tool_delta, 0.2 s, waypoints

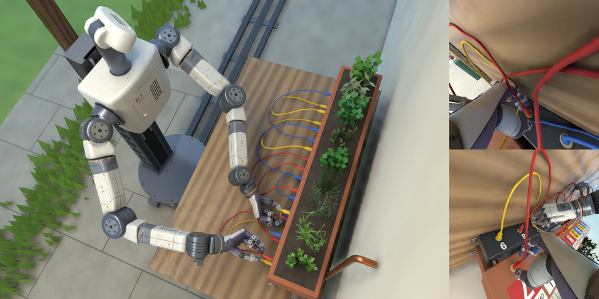R -16 1284 196, 87 16 -48, 33 55 77, 25, tips 15 27 124, 24 67 125, 6 67 125, -10 40 64, -21 39 57. L 74 1382 360, 95 16 -28, 32 -54 77, 24, tips 15 -28 124, 24 -67 126, 6 -66 125, -10 -40 66, -22 -40 58. Base. Camera 1422, -9 90 42, 99 10 0

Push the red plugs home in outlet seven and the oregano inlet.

R501502501500500500502t500499501i499501500m500500501r500500501l500500502 L501499500500500500505t500500500i500499500m500493501r500500500l500501501 B500500500
